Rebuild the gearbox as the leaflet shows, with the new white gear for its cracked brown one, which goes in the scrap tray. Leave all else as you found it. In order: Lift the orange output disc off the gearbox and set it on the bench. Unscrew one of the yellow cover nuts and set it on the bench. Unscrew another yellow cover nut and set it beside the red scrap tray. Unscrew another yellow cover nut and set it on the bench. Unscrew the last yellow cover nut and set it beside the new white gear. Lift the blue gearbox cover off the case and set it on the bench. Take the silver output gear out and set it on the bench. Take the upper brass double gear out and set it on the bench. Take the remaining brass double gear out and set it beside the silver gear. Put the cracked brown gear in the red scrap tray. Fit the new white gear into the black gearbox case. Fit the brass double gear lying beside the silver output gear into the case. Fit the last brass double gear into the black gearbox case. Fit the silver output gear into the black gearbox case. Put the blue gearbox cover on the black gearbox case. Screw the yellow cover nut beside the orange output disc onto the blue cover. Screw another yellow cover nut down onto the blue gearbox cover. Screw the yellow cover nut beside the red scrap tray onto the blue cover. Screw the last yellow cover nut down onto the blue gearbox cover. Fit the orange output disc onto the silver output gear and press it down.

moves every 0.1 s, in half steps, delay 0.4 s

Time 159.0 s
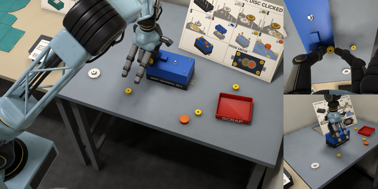C553 R489792508500600500447500415022t500475678i530628654m500520676r470626655e463657416

R498492501500596500500t500494498i500498502m500507501r500499501
R500498502498596500500t500496498
R500498500498596500500i500498502m500502501
R500498500500598500500t500500499r500499501
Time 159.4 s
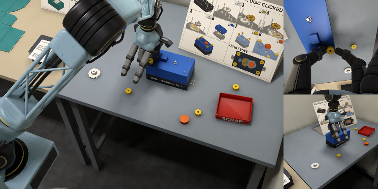C553 R489791508500600500425500434025t500474678i530628654m500523677r470626655e459653418

R500504500500596500500m500498501
R500510502500594500500i500499501m500498500
R500512502500596500500
R502506500500598498500
